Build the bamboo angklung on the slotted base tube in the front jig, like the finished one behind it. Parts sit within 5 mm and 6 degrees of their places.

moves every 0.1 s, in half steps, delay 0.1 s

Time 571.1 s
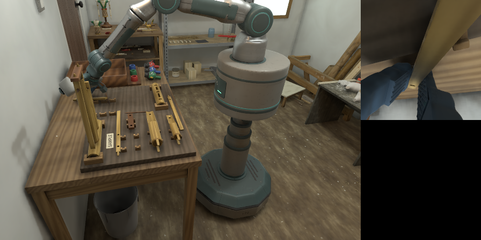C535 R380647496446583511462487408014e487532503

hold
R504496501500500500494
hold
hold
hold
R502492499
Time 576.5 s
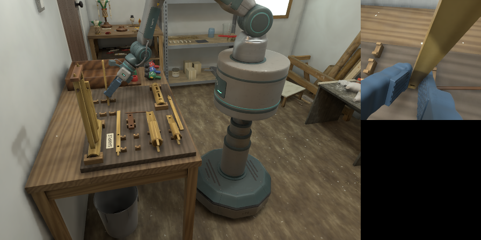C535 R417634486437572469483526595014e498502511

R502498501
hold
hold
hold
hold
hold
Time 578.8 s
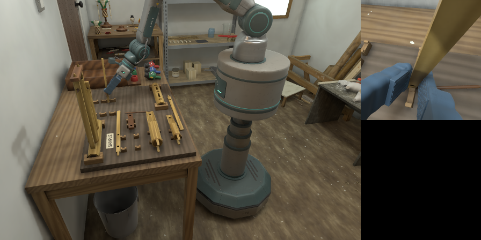C535 R415634494438572468481526595014e497502517

R499496510
R499496512
R499496512
R499498510
R499498510
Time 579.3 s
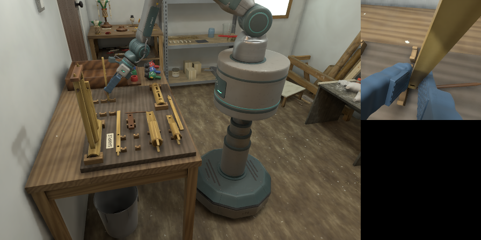C535 R415634497438572468481526595014e497503519

R500498508
R500496506
hold
hold
hold
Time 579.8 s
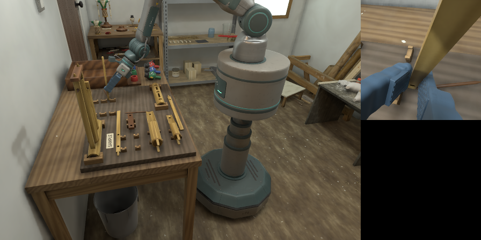C535 R414634499438572468481526595014e497503520

hold
hold
R503498497
hold
R501498498
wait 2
R506496500
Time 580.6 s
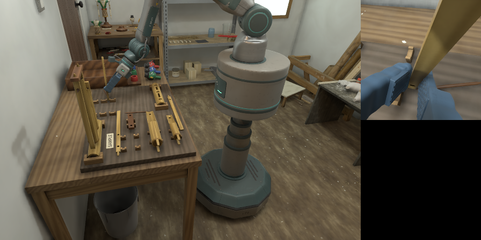C535 R414634499438572468481526595014e497503520

R508496500
hold
R504498499501498502500
R502498501503492503500
R497498503506484502500
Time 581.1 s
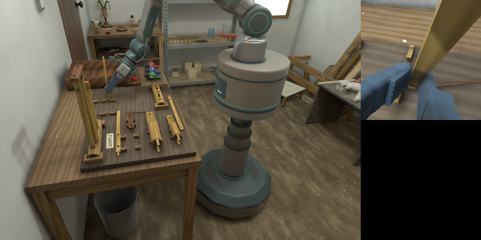C535 R415634499438571468480525595014e497503520

R494496505510480503500
R493496504512476503500
R495496503511476505500
R494496505511478505500
R494498507509484505500
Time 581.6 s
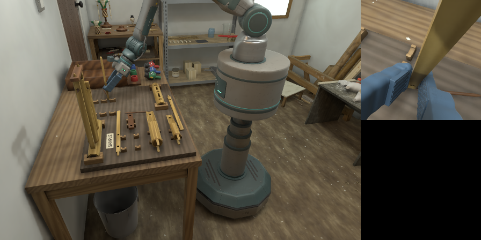C535 R413634500442572462461516591014e496504523

R493498508508490502500
R496498507506494502500
R496496505503494503500
hold
hold
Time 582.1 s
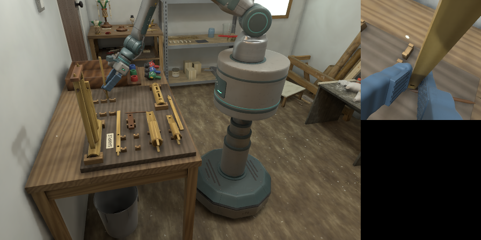C535 R411634502444573461453511587014e496505525

hold
R500492500
R500484500
R501468498502498501500
R501454496503496503500
R501450496505484510500
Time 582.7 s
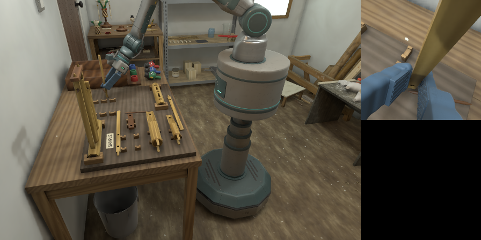C535 R410631502444573461452510587014e497503525

R506458495510472517500
R510472495514458525500
R514484489518450532500
R518494489519448537500
R520496489519448537500
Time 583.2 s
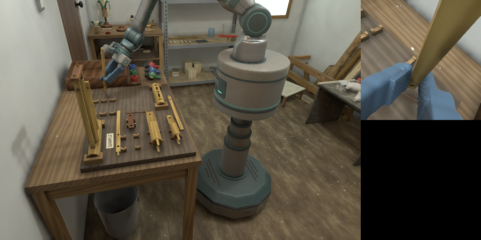C535 R412622500444568452429491570014e500499528

R522498488519448537500
R523498486518448539500
R525500486520450539500
R525502486520450539500
R527504487518448539500
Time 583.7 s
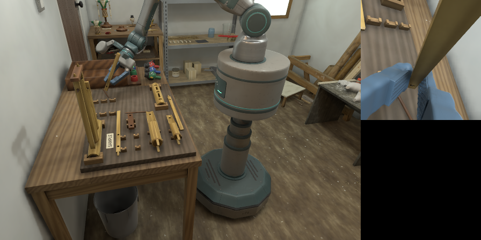C535 R417623497448559438415455528014e498502532

R527504487517448540500
R527504487517450540500
R529504486517450540500
R529504487517450540500
R529506487517450540500
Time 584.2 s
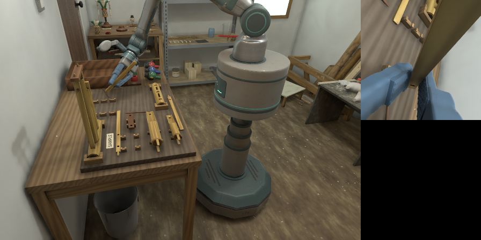C535 R423624494460553426435426482014e496507535

R529506487517452540500
R529506487517452542500
R529506487517450542500
R529508487517450542500
R529508487517450540500
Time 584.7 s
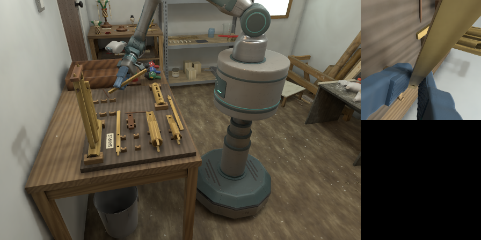C535 R430626491474553419482415450014e494510536

R529508487517452542500
R528508489517452542500
R528510489515452542500
R528514491515452542500
R528518491514452544500
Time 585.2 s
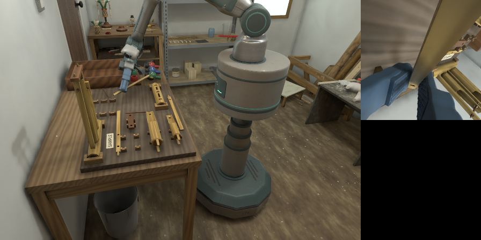C535 R437629489489558419538428443014e494511534

R528520491513454548500
R526524491511456549500
R523530492509460548500
R521532493506466545500
R516526496505476535500
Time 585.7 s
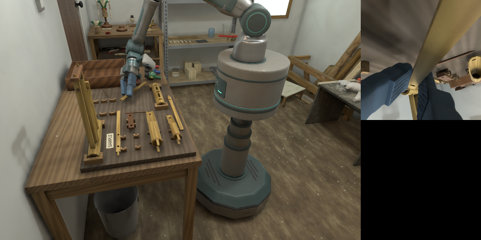C535 R443636487495563423583460462014e493512532

R511518499502486523500
R506508500501494511500
hold
hold
hold
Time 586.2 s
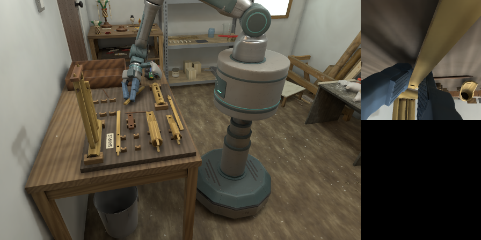C535 R445640486493563423593477473014e492514532

R502498499499500502500
R502502499
R502504499
R501506498
R501506498
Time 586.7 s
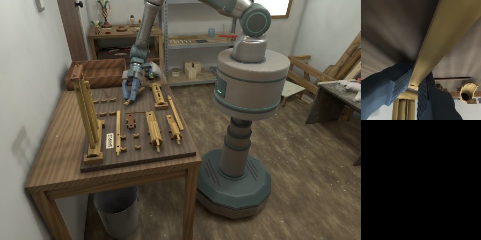C535 R445641486493563423593477473014e491515532

R502508499
R502508499
R502498499
hold
hold
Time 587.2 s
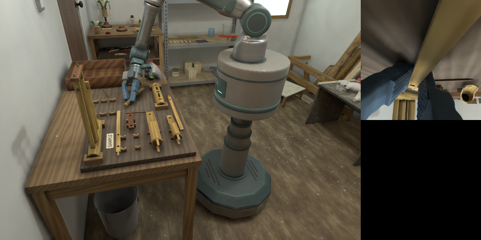C535 R445642486493563423593477473014e491516532

hold
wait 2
R504498501500500500511
hold
R502498499
hold
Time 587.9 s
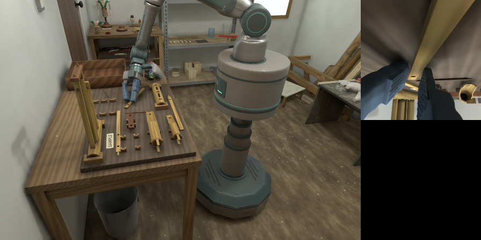C535 R446641486493563423594477473022e491515532

hold
hold
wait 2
R501498498
R501492498
R502476499
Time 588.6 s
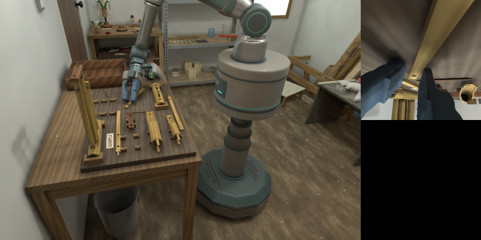C535 R445641486493563423593478473025e491515532

R504456499
R504428499
R504408499
R502390499
R502384499
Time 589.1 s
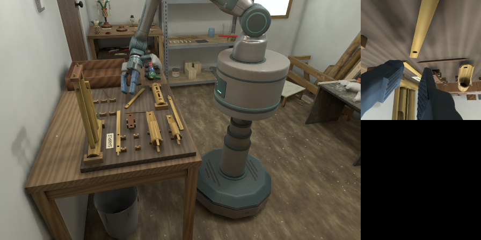C535 R446628486492563423593477472025e497504531

R503382497
R503386497500498500500
R502400499
R502420499
R501446498
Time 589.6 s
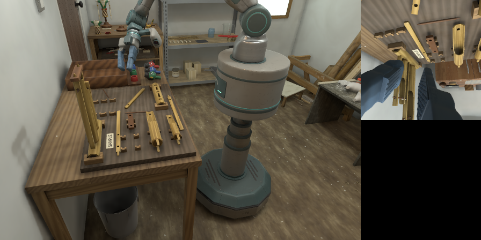C535 R446600486493564423594478473025e511485530

R501468498
R502486499
hold
hold
hold
B503504500
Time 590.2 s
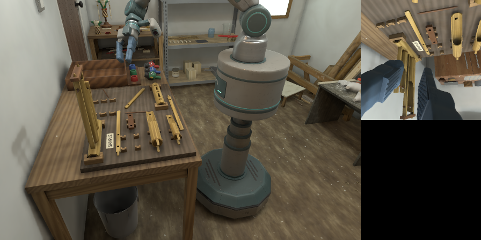C535 R446592486493563423594477473025e514481529

B510514500
B519526500
B525535500
B526536500
B521529500
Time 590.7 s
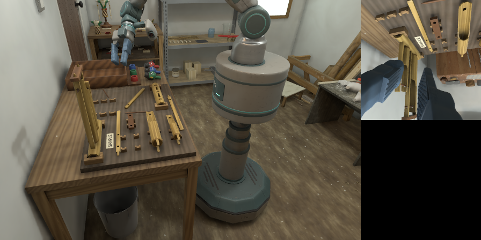C535 R441592475493563423594477473025e510481519

B511515500
hold
hold
hold
hold
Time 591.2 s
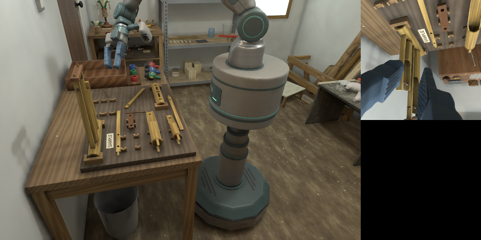C535 R438592468493563423594477473025e506481511

hold
hold
hold
R502500499
R502510499e496516499
R502524499e496530499
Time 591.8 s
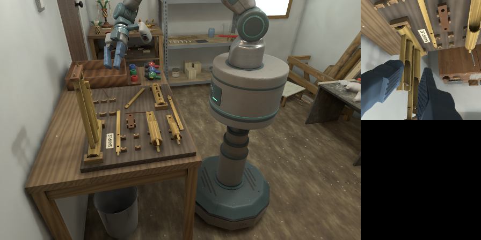C535 R437592467493563423594477473025e506481510

R502538499e496544501
R502548499e492550500
R502548499e492550500
R502542499e494546500
R502538501e496544499
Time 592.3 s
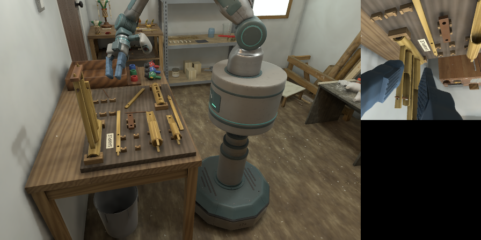C535 R437604467493563423594477473025e505491510

R502538501e498544499
R502540499e498546499
R502538499e498546499
R502538499e498546499
R502538501e498546499
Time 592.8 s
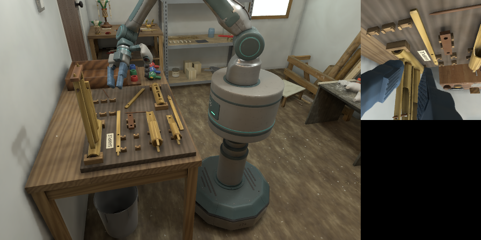C535 R437615467493563423594477473025e505502511

R502534499e500544500
R502522499e502532499
hold
hold
hold
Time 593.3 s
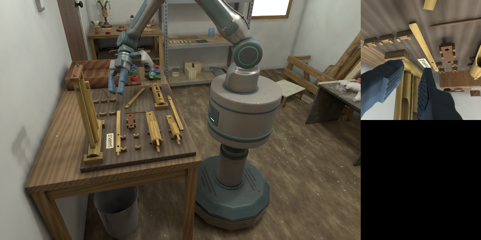C535 R437621467493563423594477473025e506510510

hold
hold
R520500497500496500500
R540504497502492501494
R573508494504484501500
R598510491504478499500
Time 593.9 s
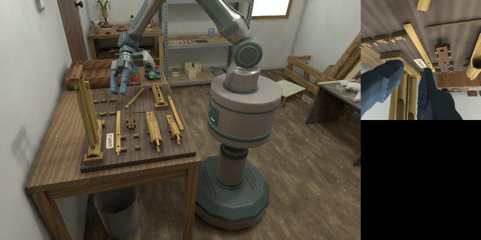C535 R443622467496564423595478476025e508508510

R618514488506472500500
R626516489506470500500
R632518490506468500500
R631518492507468498500
R625522493507470498500
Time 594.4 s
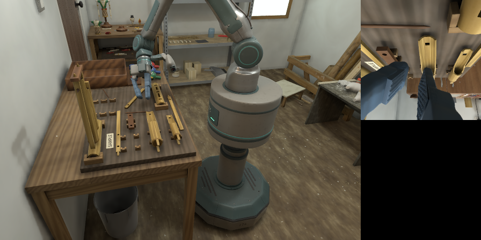C535 R470626465512567427598479497019e514503508

R618528495507472498500
R598532499506474495500
R575534501506478495500
R547528503506486495500
R526518503505492497500
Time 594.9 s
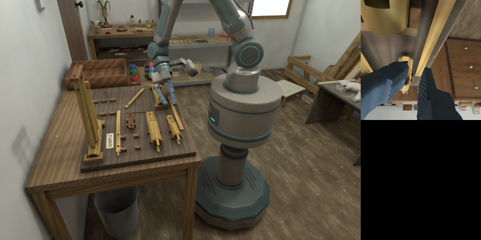C535 R498634464530570436595477519019e516502505

R512508501
hold
hold
hold
R502502501
R502508501
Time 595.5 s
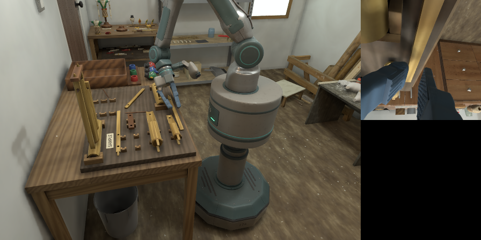C535 R501636464532571438595475521019e515502504

R502516501
R502520499
R502520499
R502520501500498500500
R500514500
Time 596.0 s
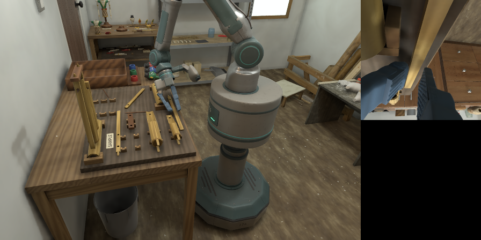C535 R501640464533571437595475521019e511505504

R500508500
R502506501
hold
hold
R504504499501502498492
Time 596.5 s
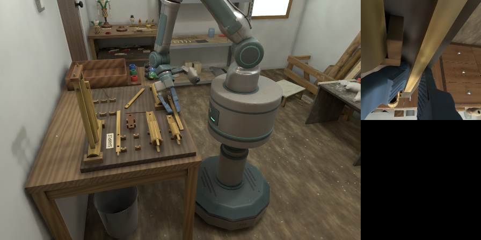C535 R500642464533571437595476522018e509507504

hold
hold
hold
hold
hold
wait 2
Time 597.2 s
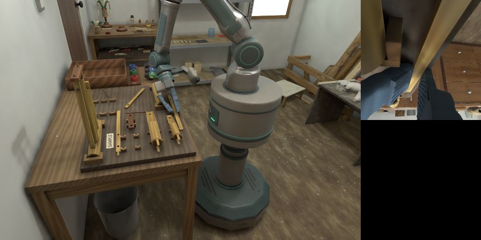C535 R500642464533570437595475521013e509507504

R504498499
R504488501
R504466501502498501500
R501446502508496500500
R500434506521494500500
R497430512534490499500
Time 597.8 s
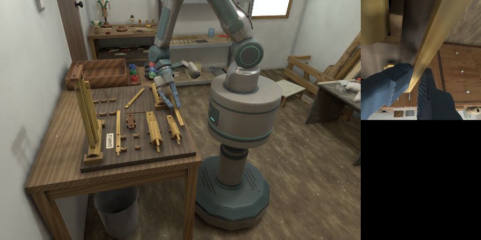C535 R501635465534573441594474522013e515502504

R493432519546486501500
R489436524556486502500
R483440529561488505500
R479440529562492508500
R475442528564494510500
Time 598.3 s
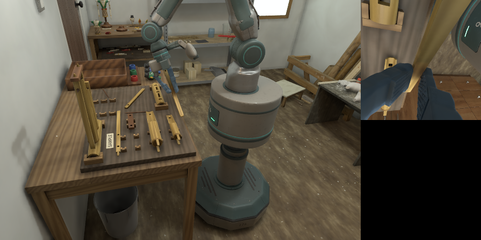C535 R497617472535593488593467517013e539489494

R471444529563496512500
R469448528564498516500
R471450529563498518500
R472458525563500520500
R470466525560500522500
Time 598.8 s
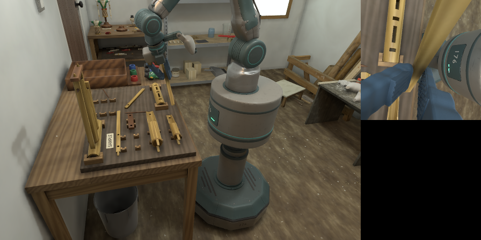C535 R489605478523590537597474503013e543489488

R471482523557502525500
R475496522550502527500
R481504515537500523500
R489506509522500517500
R496502507510500509500
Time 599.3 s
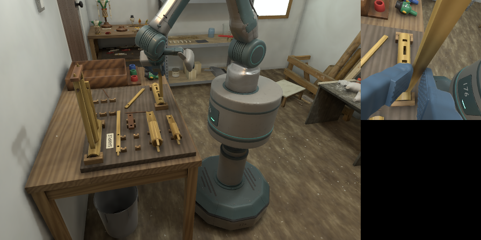C535 R482602483506569572600497495013e536494475

R501500504
hold
hold
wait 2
R501498504
R503500505
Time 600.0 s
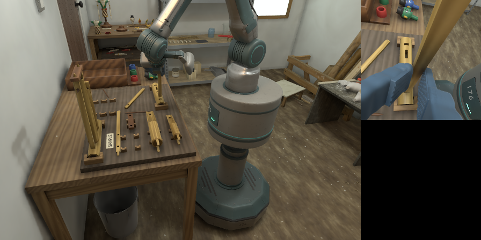C535 R482603483505568573600498495013e536494475

hold
R501498502
hold
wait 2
R503500503
R503504505502500499500
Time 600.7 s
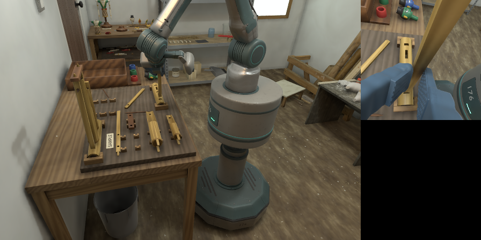C535 R482603483505568573600498495013e536494475

R501506504
R501508504
R501508502
R501510502
R502510501
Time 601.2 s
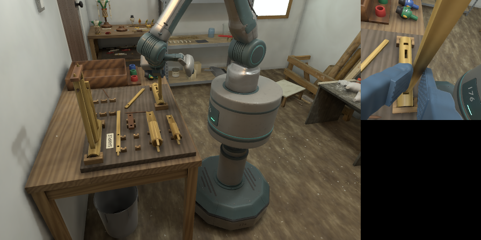C535 R482606484505567574600498495013e534495474

R501510502
R501498502
hold
R501496502
hold
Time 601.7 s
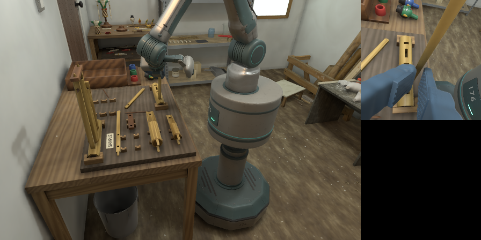C535 R482606484505567574600498495009e534496474

hold
hold
hold
R501492502
R501484502
